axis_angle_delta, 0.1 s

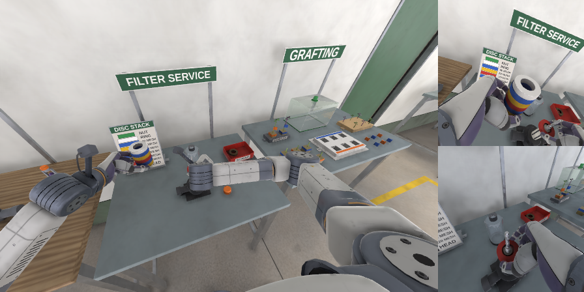R 558 -69 161, 45 37 -81, 64 -77 0, 33, tips 15 13 124, 15 77 125, 6 45 63, -10 43 56, -22 42 51. L 559 107 265, 27 -77 -57, -94 -33 0, 29, tips 14 -15 124, 16 -78 126, 5 -40 64, -10 -42 57, -22 -41 51. Base. Camera 130 -28 649, 71 -26 -65, -34 -94 0

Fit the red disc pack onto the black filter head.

right position: -0.1 0.1 -0.3; rotation: 0.30 -0.80 0.52 0.2; gripper: 1.7; thumb: 0.1 1.8 -0.3; index: 0.2 -1.7 -0.3; middle: 0.0 0.0 0.0; ring: 0.0 0.0 0.0; little: 0.0 0.0 0.0
left position: 0.0 0.0 0.0; gripper: 1.4; thumb: 0.2 -2.3 -0.5; index: 0.2 2.5 -0.5; middle: 0.0 0.0 0.0; ring: 0.0 0.0 0.0; little: 0.0 0.0 0.0
base: 0.0 0.0 0.0
